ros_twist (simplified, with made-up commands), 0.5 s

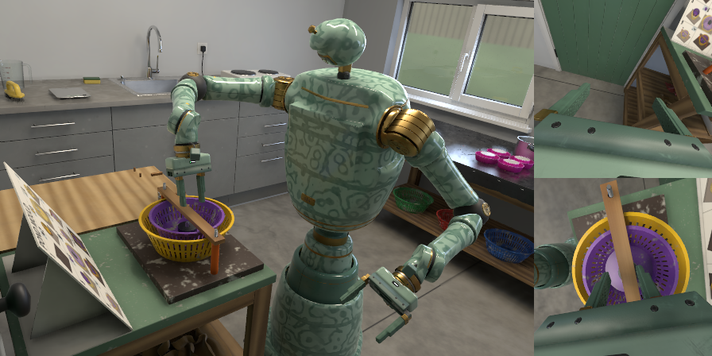R 523 -92 167, 3 27 -96, 100 -7 1, 45. L 365 388 34, 86 -18 -48, -13 -98 13, 110. Base. Camera 1056 753 677, -63 -67 -40, -75 66 9

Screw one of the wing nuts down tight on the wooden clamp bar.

right_twist: {linear: {x: -0.096, y: -0.204, z: -0.009}, angular: {x: -0.19, y: 0.03, z: 0.01}}
right_gripper: {position: 0.042}
left_twist: {linear: {x: 0.000, y: 0.000, z: 0.000}, angular: {x: 0.00, y: 0.00, z: 0.00}}
left_gripper: {position: 0.110}
cmd_vel: {linear: {x: 0.000, y: 0.000}, angular: {z: 0.000}}
